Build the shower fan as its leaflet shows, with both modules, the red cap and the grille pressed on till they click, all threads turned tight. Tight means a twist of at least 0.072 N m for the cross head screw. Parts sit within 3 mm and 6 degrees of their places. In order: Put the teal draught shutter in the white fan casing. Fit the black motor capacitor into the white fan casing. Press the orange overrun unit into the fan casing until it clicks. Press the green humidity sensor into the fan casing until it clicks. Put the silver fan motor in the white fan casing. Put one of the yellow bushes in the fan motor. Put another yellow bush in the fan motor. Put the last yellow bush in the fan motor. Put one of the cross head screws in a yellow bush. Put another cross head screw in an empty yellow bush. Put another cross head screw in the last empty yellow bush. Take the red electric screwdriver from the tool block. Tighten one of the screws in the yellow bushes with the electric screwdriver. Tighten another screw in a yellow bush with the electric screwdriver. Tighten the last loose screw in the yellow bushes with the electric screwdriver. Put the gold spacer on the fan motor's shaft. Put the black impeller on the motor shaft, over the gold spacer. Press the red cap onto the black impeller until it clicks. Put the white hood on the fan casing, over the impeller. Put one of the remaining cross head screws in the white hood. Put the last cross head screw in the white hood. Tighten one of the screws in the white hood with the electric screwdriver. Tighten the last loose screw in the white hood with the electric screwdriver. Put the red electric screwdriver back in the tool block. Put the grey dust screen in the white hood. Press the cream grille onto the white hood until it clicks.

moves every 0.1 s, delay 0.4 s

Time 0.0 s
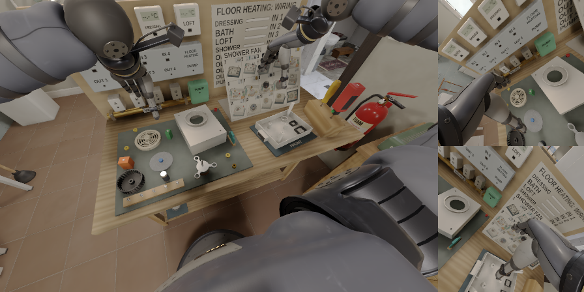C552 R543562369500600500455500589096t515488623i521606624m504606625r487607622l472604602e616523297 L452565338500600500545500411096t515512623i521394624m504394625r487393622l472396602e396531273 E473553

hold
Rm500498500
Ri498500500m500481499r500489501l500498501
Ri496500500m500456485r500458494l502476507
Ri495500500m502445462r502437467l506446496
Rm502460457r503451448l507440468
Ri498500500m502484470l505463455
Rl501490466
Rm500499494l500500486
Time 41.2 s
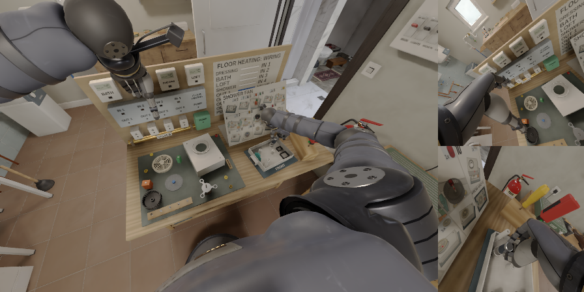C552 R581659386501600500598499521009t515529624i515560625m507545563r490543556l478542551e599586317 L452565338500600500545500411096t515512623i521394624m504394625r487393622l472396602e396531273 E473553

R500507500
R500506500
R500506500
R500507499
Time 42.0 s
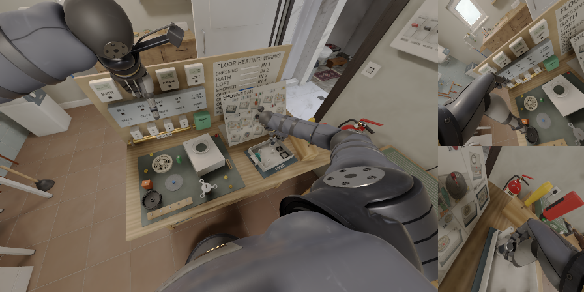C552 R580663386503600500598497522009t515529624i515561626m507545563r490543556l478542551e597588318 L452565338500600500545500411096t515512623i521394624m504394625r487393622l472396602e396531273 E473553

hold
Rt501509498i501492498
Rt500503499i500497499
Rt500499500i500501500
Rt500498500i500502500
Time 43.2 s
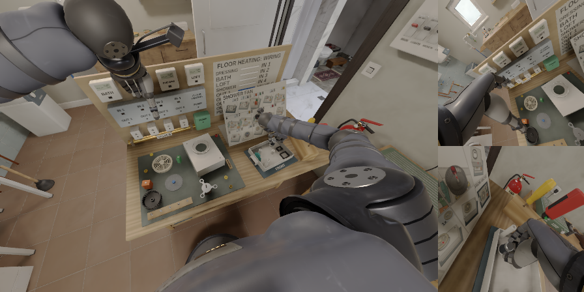C552 R580665386503600500598497521015t514525624i515566626m507545563r490543556l478542551e596588318 L452565338500600500545500411096t515512623i521394624m504394625r487393622l472396602e395531273 E473553

R499489500r500500502l500500502
R497477499m500500502r500500502
R490467496
R481464492500499500500t500496500i500503499r500500501l500500502
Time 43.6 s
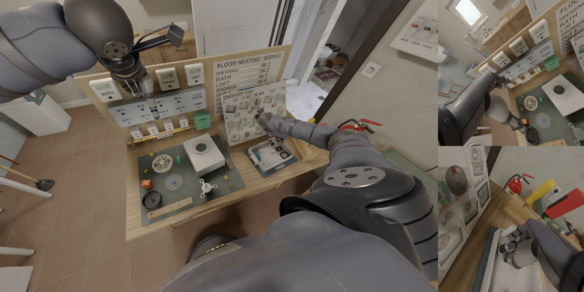C552 R580665386503600500598497521017t515525624i515570626m506543572r490540563l479539556e596588318 L452565338500600500545500411096t515512623i521394624m504394625r487393622l472396602e396531273 E473553

R476473491500495500500t500494500i500505499r500500501
R476487491499490500500
R481496493499485500500l501500501
R484499494500482500500
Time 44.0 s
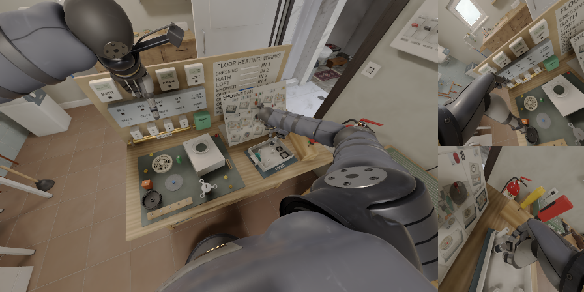C552 R577655385503600500598497522017t515525624i515570626m506543574r490540565l478539558e598585318 L452565338500600500545500411096t515512623i521394624m504394625r487393622l472396602e395531273 E473553

R479501491500481500500
R470502488500481501500
R464501486500481501500e497501502
R463501486499481500500
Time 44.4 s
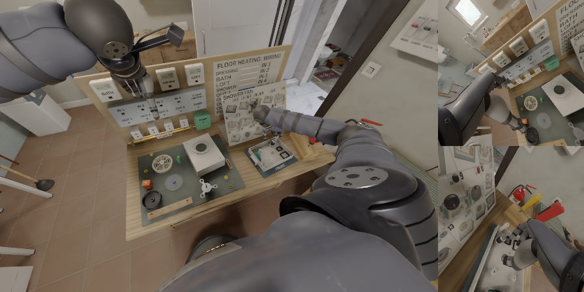C552 R568649381503600501592497538025t515519624i515575625m506543574r490540566l479539560e600583318 L452565338500600500545500411096t515512623i521394624m504394625r487393622l472396602e396531273 E473553

R464501487499482500500
R465502487500482500500
R465502486500481501500
R465502486500481501500
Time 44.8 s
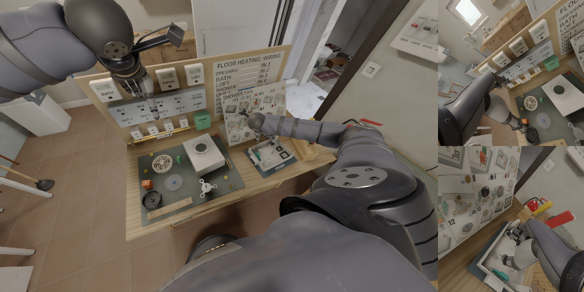C552 R555649376502600501578497563025t515519624i515575625m506543574r490540566l479539560e601583317 L452565338500600500545500411096t515512623i521394624m504394625r487393622l472396602e395531273 E473553

R465501486500482500500
R464501487500482500500
R464501487500481500500e490505506
R465501486500481501500e489504506
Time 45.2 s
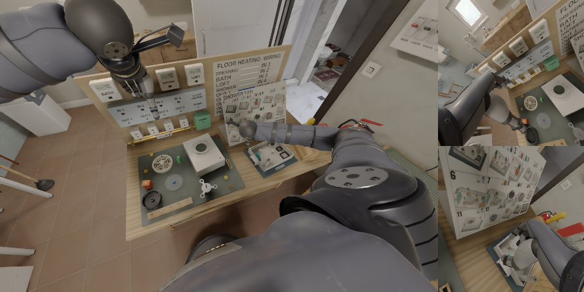C552 R539650371502600501557498582025t515519624i515575625m506543574r490540566l479539560e598586318 L452565338500600500545500411096t515512623i521394624m504394625r487393622l472396602e395531273 E473553

R465501486499481501500
R465502486499482500500
R464501487500482500500
R465501487500481501500
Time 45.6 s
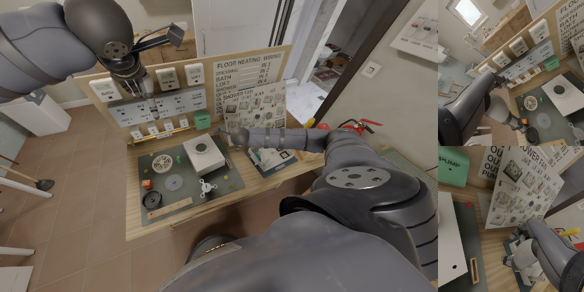C552 R524650365502600502532498595025t515519624i515575625m506543574r490540566l479539560e593589320 L452565338500600500545500411096t515512623i521394624m504394625r487393622l472396602e396531273 E473553

R471501489500481501500
R475501490500482501500
R470501488500483500500e487502507
R461501485500484500500e477506509
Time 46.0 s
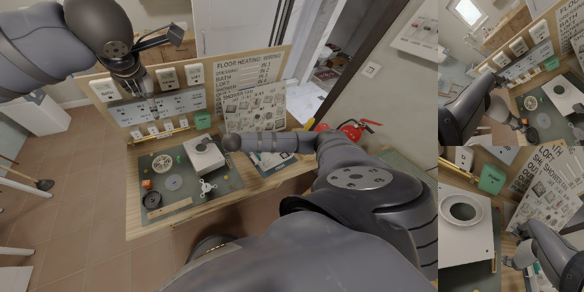C552 R508651359501600502505498600025t515519624i515575625m506543574r490540566l479539560e587592322 L452565338500600500545500411096t515512623i521394624m504394625r487393622l472396602e396531273 E473553

R456501484500484500500e472509508
R457502484499484500500e473508506
R466502487499483500500e480504505
R473501489500482501500e487500505
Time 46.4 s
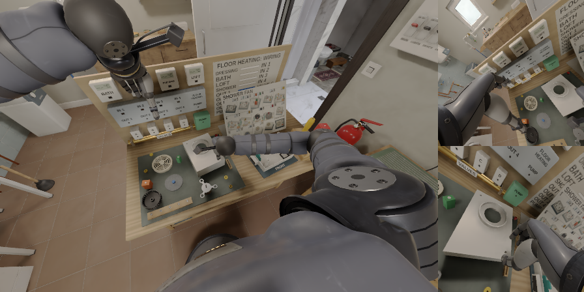C552 R495652354500600502479499598025t515519624i515575625m506543574r490540566l479539560e582594324 L452565338500600500545500411096t515512623i521394624m504394625r487393622l472396602e395531273 E473553

R473502489500482501500
R468502488500481501500
R465502487500481500500
R464501486500481500500
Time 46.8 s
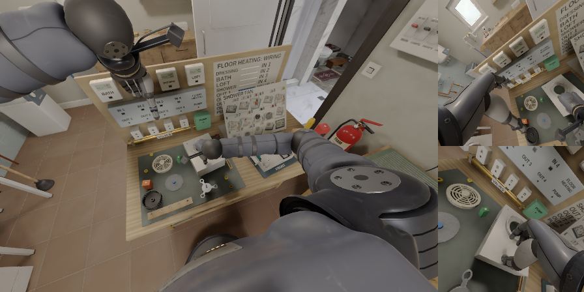C552 R479653348501600501455499589025t515519624i515575625m506543574r490540566l479539560e572597327 L452565338500600500545500411096t515512623i521394624m504394625r487393622l472396602e396531273 E473553

R464501486500482500500
R465502487500482500500e473496506
R465502487500481500500
R465501487499481501500
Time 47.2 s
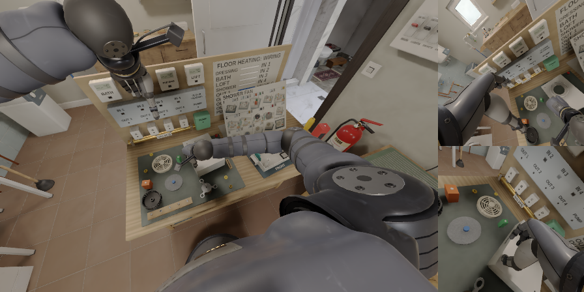C552 R464653342500600501432499573025t515519624i515575625m506543574r490540566l479539560e564597330 L452565338500600500545500411096t515512623i521394624m504394625r487393622l472396602e396531273 E473553

R465502486499482501500
R465502486500482500500
R464502486500481500500
R464501487500481500500
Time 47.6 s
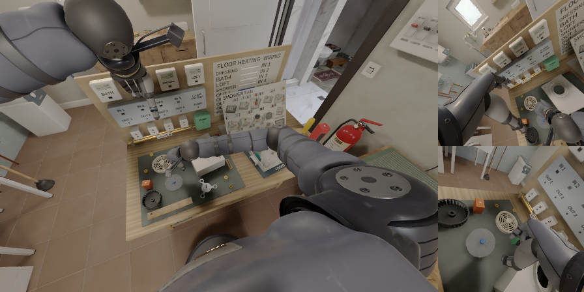C552 R449655337500600501414500551025t515519624i515575625m506543574r490540566l479539560e551596332 L452565338500600500545500411096t515512623i521394624m504394625r487393622l472396602e395531273 E473553

R465501487500482501500e465490499
R468501487500483501500
R480501492500489500500
hold
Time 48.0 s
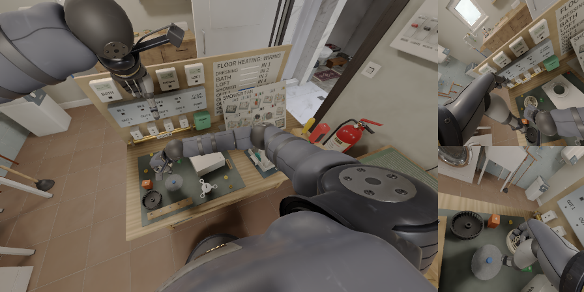C552 R433656331500600500403500525025t515519624i515575625m506543574r490540566l479539560e538595333 L452565338500600500545500411096t515512623i521394624m504394625r487393622l472396602e396531273 E473553

hold
R501499500
R498500499500499501500
R486501495500494500500
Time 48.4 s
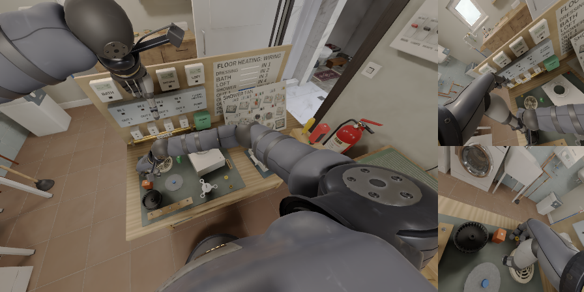C552 R423656327501600500400501505025t515519624i515575625m506543574r490540566l479539560e525591332 L452565338500600500545500411096t515512623i521394624m504394625r487393622l472396602e396531273 E473553

R476502491500488500500
R476501491500487500500
R483501493500491500500
R491500497500496500500
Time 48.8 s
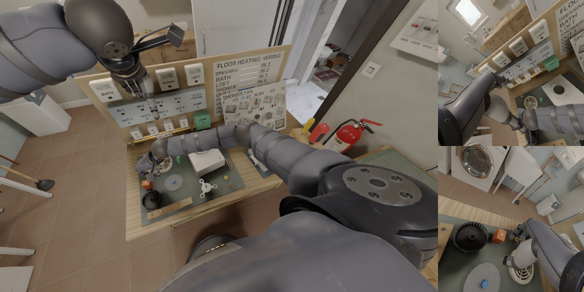C552 R421656326500600500400500503025t515519624i515575625m506543574r490540566l479539560e524591332 L452565338500600500545500411096t515512623i521394624m504394625r487393622l472396602e395531273 E473553

R498499499
R501499500
hold
hold
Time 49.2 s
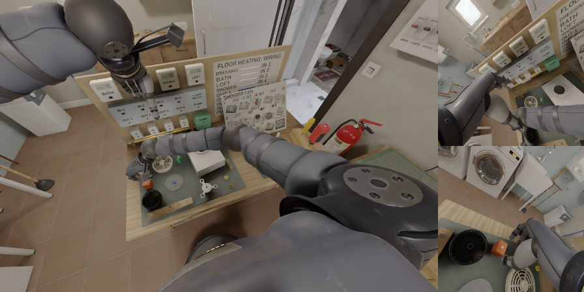C552 R413657323500600500401500488025t515519624i515575625m506543574r490540566l479539560e515590328 L452565338500600500545500411096t515512623i521394624m504394625r487393622l472396602e396531273 E473553

hold
hold
hold
R499508500
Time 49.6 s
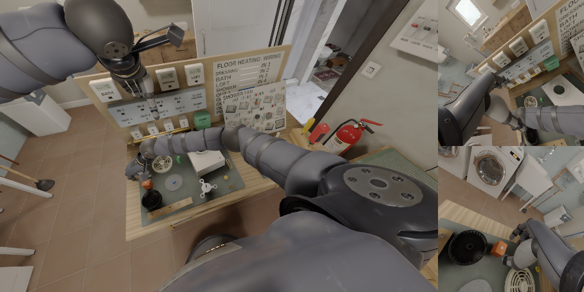C552 R412657323500600500401500488025t515519624i515575625m506543574r490540566l479539560e513590328 L452565338500600500545500411096t515512623i521394624m504394625r487393622l472396602e396531273 E473553

R498516499
R498518499
R499516499
R500513500
R501510500
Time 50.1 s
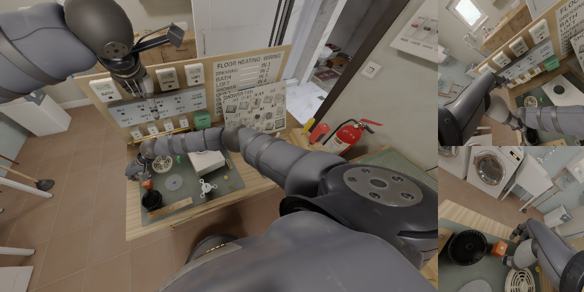C552 R412658323500600500401500488025t515519624i515575625m506543574r490540566l479539560e513591327 L452565338500600500545500411096t515512623i521394624m504394625r487393622l472396602e395531273 E473553

R500505500
hold
hold
Rt500505500i500497500
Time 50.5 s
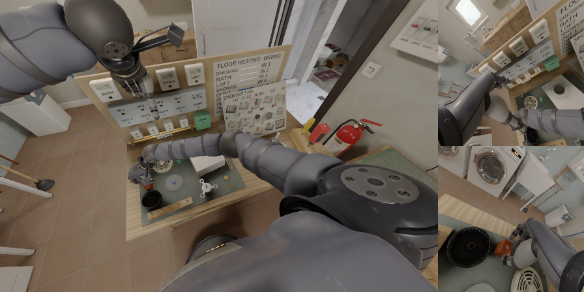C552 R412665323500600500401500488025t515519624i515575625m506543574r490540566l479539560e512594324 L452565338500600500545500411096t515512623i521394624m504394625r487393622l472396602e396531273 E473553

Ri500496500
Rt500505500
Rt500504500i500497500
Rt500503500i500498500
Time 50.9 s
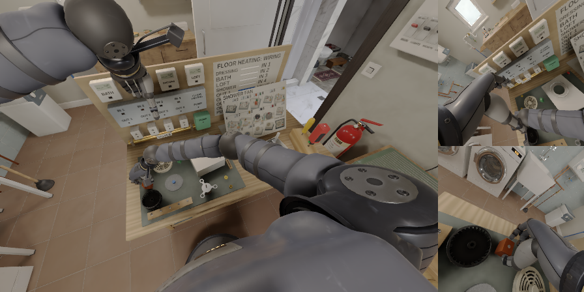C552 R412666323500600500401500488025t515519624i515575625m506543574r490540566l479539560e511595323 L452565338500600500545500411096t515512623i521394624m504394625r487393622l472396602e396531273 E473553

Rt501512498i501488498m500500498r500500498l500500498
Rt502521494i503479494m500500497r500500497
Rt502524492i503476493m500500497r500500497l501500497
Rt502525492i503475492m500500497r500500497
Rm500500497r500500497l501500498
Rm500500497r500500497l500500498
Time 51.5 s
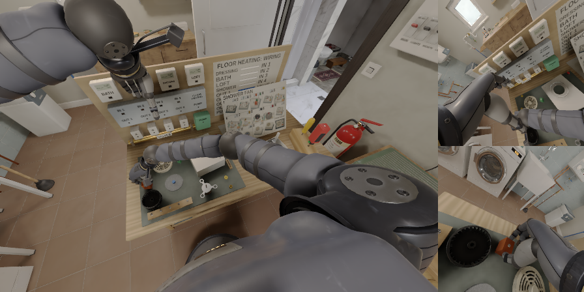C552 R412666323500600500401500488017t515525624i516571625m506543573r490540565l479539559e511595323 L452565338500600500545500411096t515512623i521394624m504394625r487393622l472396602e396531273 E473553

Rm500500497r500500497l500500498
hold
R500498500m500500497r500501497l500501498
R500489500
